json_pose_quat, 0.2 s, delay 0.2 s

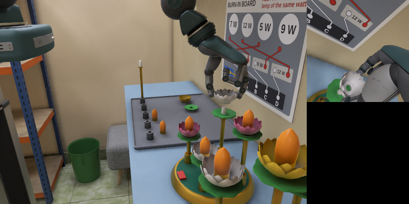R 615 -234 1007, 0 0 -100, 91 -41 0, 31, tips 15 15 124, 15 77 125, 6 45 63. Base. Camera 371 -736 1193, 12 92 -36, 99 -15 -3
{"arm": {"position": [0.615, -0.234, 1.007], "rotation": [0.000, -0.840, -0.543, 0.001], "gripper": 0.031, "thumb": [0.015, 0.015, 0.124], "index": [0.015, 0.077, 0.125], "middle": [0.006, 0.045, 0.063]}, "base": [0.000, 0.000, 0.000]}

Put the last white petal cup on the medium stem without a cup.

{"arm": {"position": [0.614, -0.234, 0.996], "rotation": [0.001, -0.839, -0.544, 0.000], "gripper": 0.016, "thumb": [0.016, 0.027, 0.123], "index": [0.016, 0.067, 0.124]}}
